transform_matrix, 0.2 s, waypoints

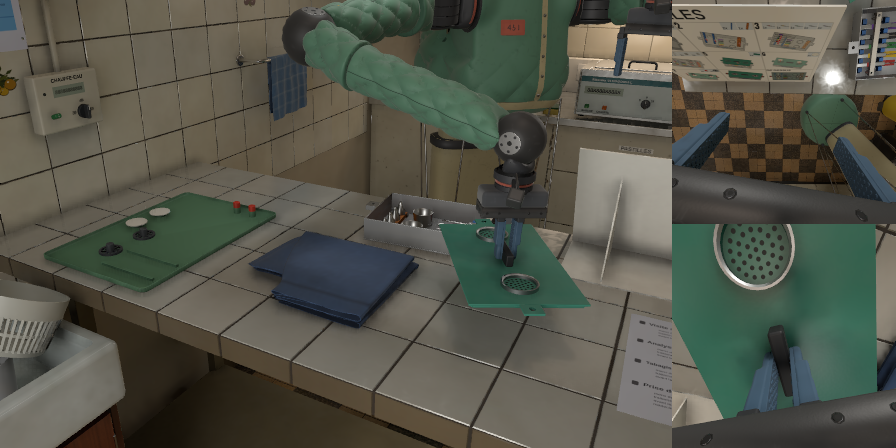R 836 -364 123, 0 0 -100, -21 -98 0, 14. L 657 4 397, 0 0 -100, -81 -59 0, 110. Base. Camera 1707 -850 589, -90 18 -40, 20 98 0
right matrix: 0.977 -0.214 0.005 0.836 -0.214 -0.977 -0.003 -0.364 0.005 0.002 -1.000 0.123; gripper: 0.014
left matrix: 0.592 -0.806 -0.002 0.657 -0.806 -0.592 0.002 0.004 -0.002 0.000 -1.000 0.397; gripper: 0.110
base: 0.000 0.000 0.000

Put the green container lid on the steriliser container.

right matrix: 0.998 -0.068 0.005 0.786 -0.068 -0.998 -0.001 -0.369 0.005 0.001 -1.000 0.124; gripper: 0.000
left matrix: 0.592 -0.806 -0.001 0.657 -0.806 -0.592 0.002 0.004 -0.002 0.000 -1.000 0.397
